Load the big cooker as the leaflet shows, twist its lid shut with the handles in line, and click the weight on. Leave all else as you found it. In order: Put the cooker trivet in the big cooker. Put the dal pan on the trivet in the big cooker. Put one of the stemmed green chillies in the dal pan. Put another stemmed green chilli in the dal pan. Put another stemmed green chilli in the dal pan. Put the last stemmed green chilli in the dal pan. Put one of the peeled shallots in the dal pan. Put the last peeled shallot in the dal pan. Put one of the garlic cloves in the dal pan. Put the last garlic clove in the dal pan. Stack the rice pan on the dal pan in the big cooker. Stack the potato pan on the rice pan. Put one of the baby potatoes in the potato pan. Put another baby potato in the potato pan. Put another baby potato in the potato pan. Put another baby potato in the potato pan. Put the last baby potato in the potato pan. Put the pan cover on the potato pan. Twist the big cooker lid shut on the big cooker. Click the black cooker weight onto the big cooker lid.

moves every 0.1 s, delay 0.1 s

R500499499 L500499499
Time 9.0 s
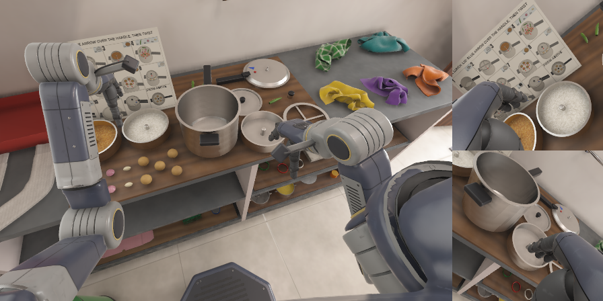C556 R536615326500600500471500596096t515488623i521606624m504606625r487607622l472604602e580624268 L428606359500600500530500405096t515512623i521394624m504394625r487393622l472396602e436610280 E483556

L499499499
L496498498501500500500
L492496498502499501500e491500498
L487493497503498501500e484499497
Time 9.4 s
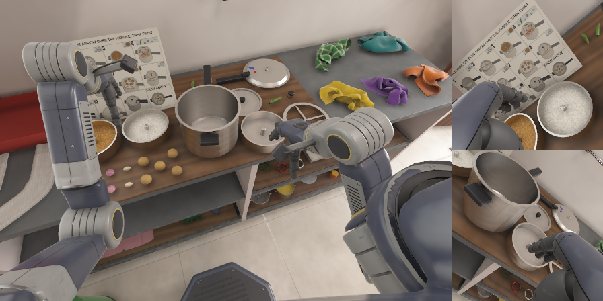C556 R536615326500600500470500596096t515488623i521606624m504606625r487607622l472604602e580623268 L427605359500600501530501405096t515512623i521394624m504394625r487393622l472396602e436610280 E483556

L482490497504497501500e480498496
L479489495505497501500e476497494
L476489493505497502500e471497491
L474490491504497502500e468497488
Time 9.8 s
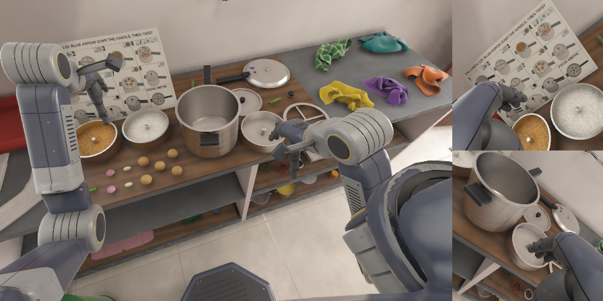C556 R536615326500600500471500596096t515488623i521606624m504606625r487607622l472604602e580623268 L418601357497600508534508406096t515512623i521394624m504394625r487393622l472396602e424609277 E483556

L473493488504497502500e466496485
L473495485503497502500e465496481
L473499482502496501500e465496477
L474503479501496501500e466495473
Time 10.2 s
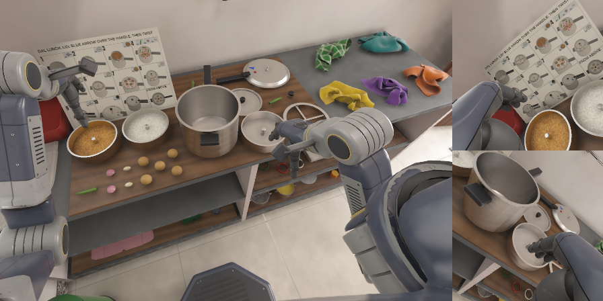C556 R537615326500600500470500596096t515488623i521606624m504606625r487607622l472604602e580623268 L407599353494599511538513408096t515512623i521394624m504394625r487393622l472396602e413608272 E483556

L477508477499497500500e468495470
L479511475498497499500e471495468
L481514474497497499500e474495467
L484516473496497498500e478495468
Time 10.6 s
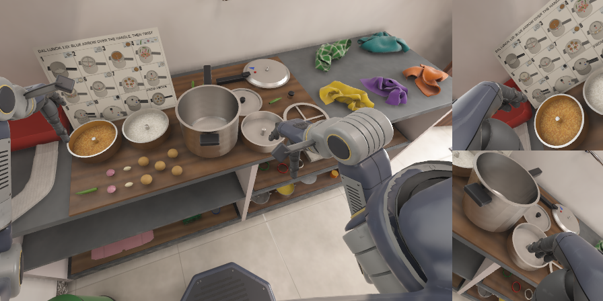C556 R537615326500600500470500596096t515488623i521606624m504606625r487607622l472604602e581623268 L397603343493599510543512410096t515512623i521394624m504394625r487393622l472396602e399606259 E483556

L488517473496497497500e482496469
L491517475496498497500e486496471
L493515477496498497500e490496475
L495513480496498497500e493497480
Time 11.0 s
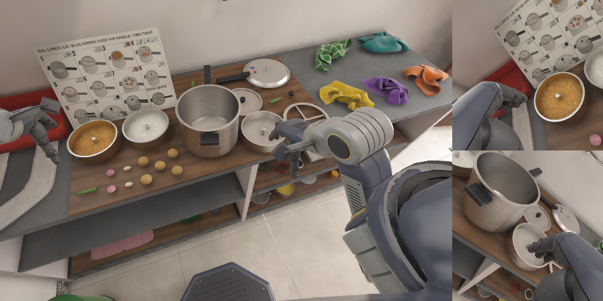C556 R537615327500600500470500596096t515488623i521606624m504606625r487607622l472604602e581623269 L392610332497600504547505412096t515512623i521394624m504394625r487393622l472396602e391604245 E483556

L497510485497498498500e494497485
L499506490e496498491
L500502495499500499500e498499496
hold
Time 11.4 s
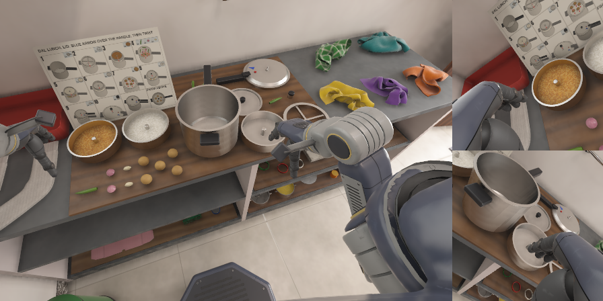C556 R537615327500600500470500596096t515488623i521606624m504606625r487607622l472604602e581623269 L391614326500600500549500413096t515512623i521394624m504394625r487393622l472396602e389603238 E483556

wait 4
L501499499
hold
hold
Rm500499500
Ri498500500m500485500r500492501l500499501
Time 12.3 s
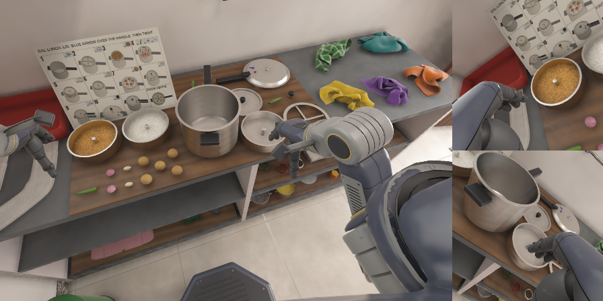C556 R537615327500600500470500596096t515488623i521606624m504606625r487607622l472604602e581623269 L391614326500600500548500413096t515512623i521394624m504394625r487393622l472396602e388603238 E483556

Ri496500500m500453485r500462496l502480507
Ri495500500m501444465r502437471l505448498
Rm502456453r502445450l507437472
Ri498500500m502481463r502471450l505457452
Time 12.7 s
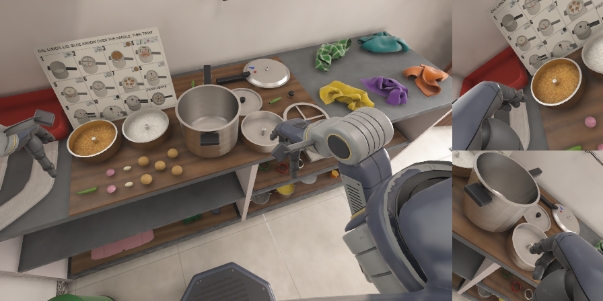C556 R537615327500600500470500596077t515488623i517605624m505554602r488555608l475568608e581623269 L391614326500600500548500413096t515512623i521394624m504394625r487393622l472396602e388603238 E483556

Rr501494471l503484462
Rl500501482
Rr501501497l500501495
R504503505500502500500t500508501i499492501m500500499l500501496
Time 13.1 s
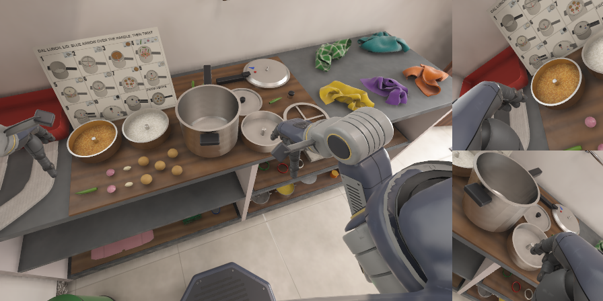C556 R537615327500600500470500596072t515488623i516605624m506544575r490540567l479539563e581623269 L391614326500600500548500413096t515512623i521394624m504394625r487393622l472396602e388603238 E483556

R511508516500505500500t500512501i499489501
R517513527500508500500t500513501i500488501
R522516535501510500500t500513500i500487500 L501499499
R525518539501511500500t500513500i500487500
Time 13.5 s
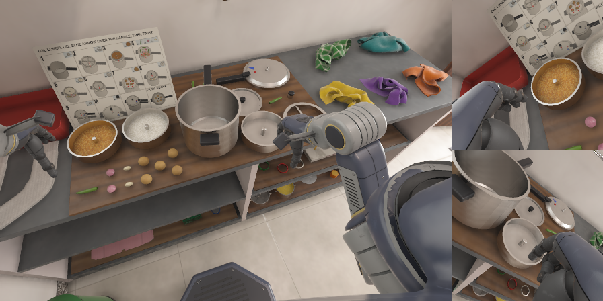C556 R542619335500600500479500598053t515500624i515593625m506544574r491541566l478539560e580624268 L391614326500600500548500413096t515512623i521394624m504394625r487393622l472396602e388603238 E483556

R527519541501512500500t500513500i500487500
R526519542501512500500t500513500i500487500e508494510
R526519542501513500500t500511500i500488500e509492513
R526519542501513500500t500509500i500489500e507493516
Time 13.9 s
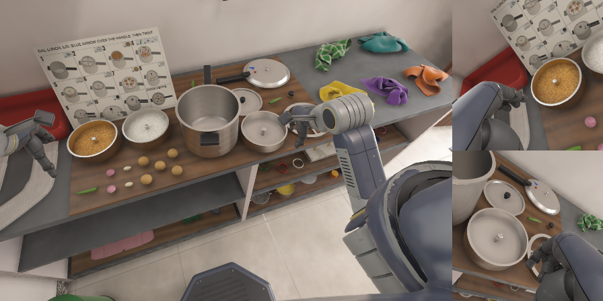C556 R553627353500600500496500600030t515516624i515577625m506544574r491541566l478539559e582623270 L391614326500600500548500413096t515512623i521394624m504394625r487393622l472396602e388603237 E483556

R526519541501512500500t500508500i500495500e506493518
R526519541501512499500t500499500e506491520
R526518542501512499500t500509498i501489497m500500499r500500499l500500499e505490522
R526518542501513500500t500502500i500498500m500500501r499500500l501500500e504489524
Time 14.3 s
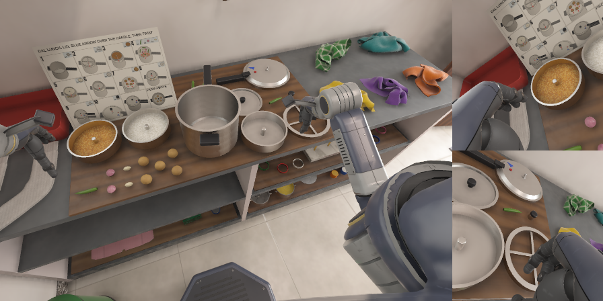C556 R564636372500600500515500599020t515522624i515570625m506544574r491541566l478539559e585619278 L391614326500600500548500413096t515512623i521394624m504394625r487393622l472396602e388603237 E483556

R526518542502513500500t501511498i501490498m500500499r500500499e503488526
R525518541502512500500t502525492i503478492m500500497r500500497l500500498
R524518540501512499500t500503500i500497500m500501500r500499500l500499500
R522516537501511499500t499492502i499510503m500500501r500500501
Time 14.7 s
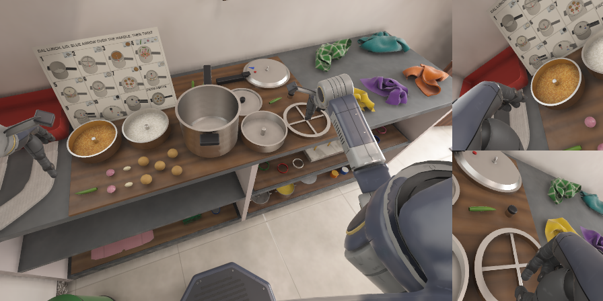C556 R575645390500600500533500594000t516539621i517552621m506544572r490541564l479539558e586614289 L391614326500600500548500413096t515512623i521394624m504394625r487393622l472396602e388603237 E483556

R518512531501509500500l500500502
R513508521501506500500
hold
R501499501
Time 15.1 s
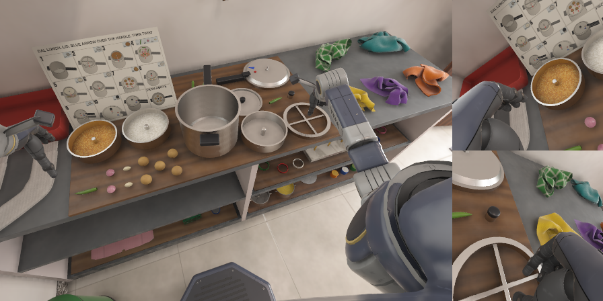C556 R582650401500600500543500590014t515527624i515567626m506544574r490540566l479539560e585608299 L391614326500600500548500413096t515512623i521394624m504394625r487393622l472396602e388603237 E483556

hold
hold
hold
hold
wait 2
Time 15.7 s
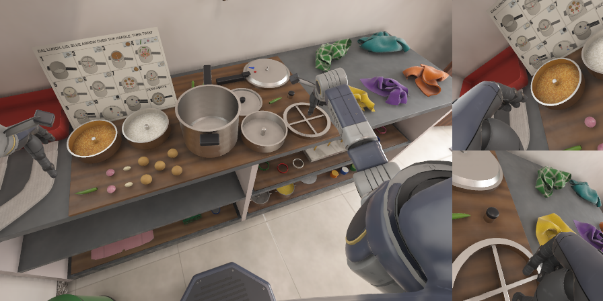C556 R582650401500600501543499590014t515526624i515567626m506544574r490540566l478539560e585608300 L391614326500600500548500413096t515512623i521394624m504394625r487393622l472396602e388603237 E483556

R499507499501501500500
R500515500
R500523501
R500525501
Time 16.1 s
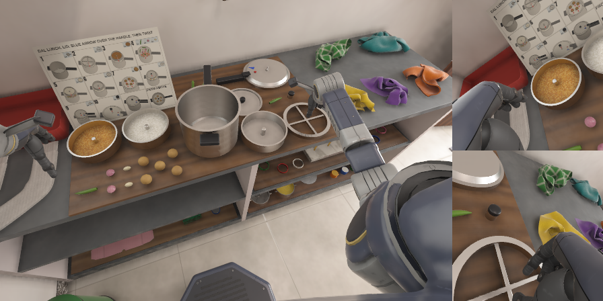C556 R582654402500600501544499590014t515526624i515567626m506544574r490540566l478539560e584609299 L391614326500600500548500413096t515512623i521394624m504394625r487393622l472396602e388603237 E483556

R500522500e497501501
R500517499
R500513498
R500509498
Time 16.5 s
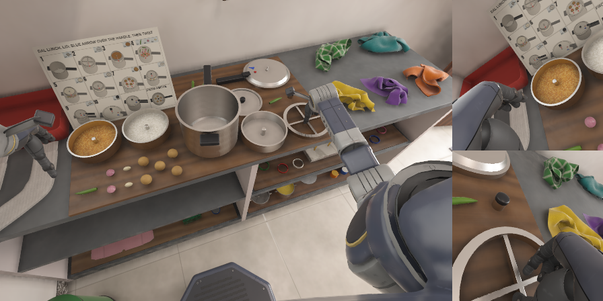C556 R582664402501600501544499590014t515526624i515567626m506544574r490540566l478539560e582610299 L391614326500600500548500413096t515512623i521394624m504394625r487393622l472396602e388603237 E483556

R500504499
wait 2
Rt500504500i500495500
Rt500505500
Ri500494500
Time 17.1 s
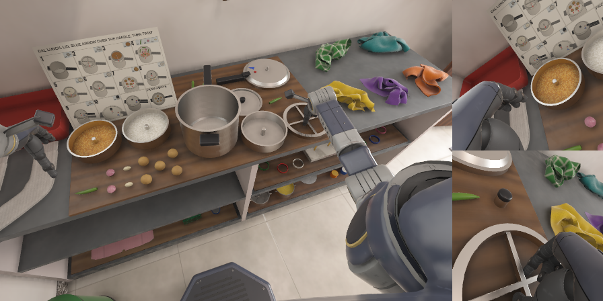C556 R582665402500600501544499590014t515526624i515567626m506544574r490540566l478539560e581610299 L391614326500600500548500413096t515512623i521394624m504394625r487393622l472396602e388603237 E483556

Rt500504500i500493499
Rt500504500i501493499
Ri500497499
Rt501503499i501494498l500500499
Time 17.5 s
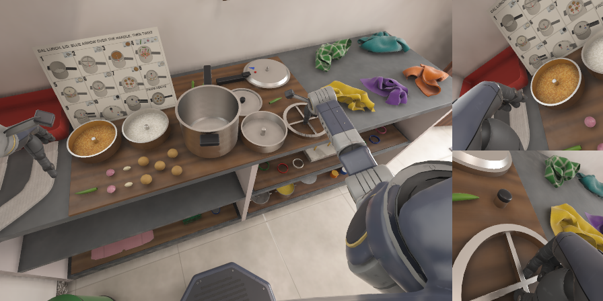C556 R582665402501600502544498590006t515531625i515561626m506544574r490540566l478539560e581610299 L391614326500600500548500413096t515512623i521394624m504394625r487393622l472396602e388603237 E483556

Rt501509497i502488496m500500498r500500497l500500498
Rt502515495i503482494m500500497l501500497
Rt502516495m500500497r500500497
R500498499500500500500t502517494m500500497r500500497l501501497
R500491499t501514496i502487496m500500497r500500497
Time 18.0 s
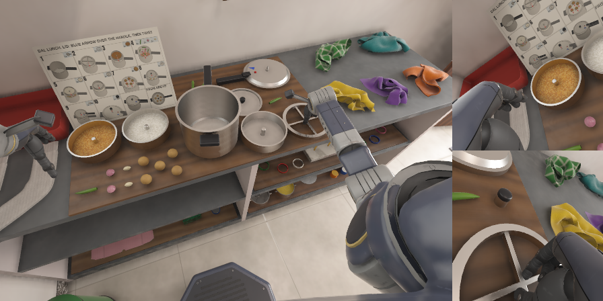C556 R582665402500600501544499590004t515532624i516559625m506544571r490540563l479539557e581610299 L391614326500600500548500413096t515512623i521394624m504394625r487393622l472396602e388603237 E483556

R500481500t500509498i501492498m500500497l500500498
R500468500t501510497i502490497m500500497r500500497l500500498
R500461499t501512496i502488495m500500497l500500498
R500464499t502514496i502486495m500500497r500501497l500501498
